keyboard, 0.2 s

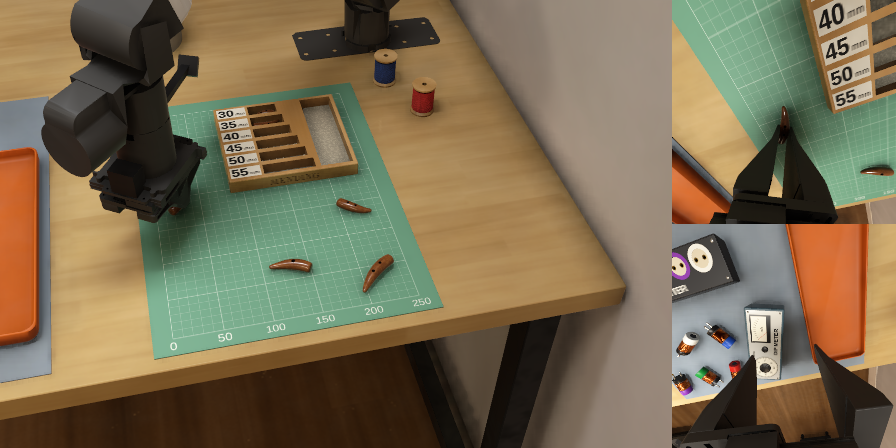R -452 569 584, 0 100 2, 99 0 17, 75. L -167 670 709, 0 100 1, 94 0 -35, 12. Camera 684, 1 71 71, 100 -1 0

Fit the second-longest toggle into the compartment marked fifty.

L> d3 r13 w2 e1 x3
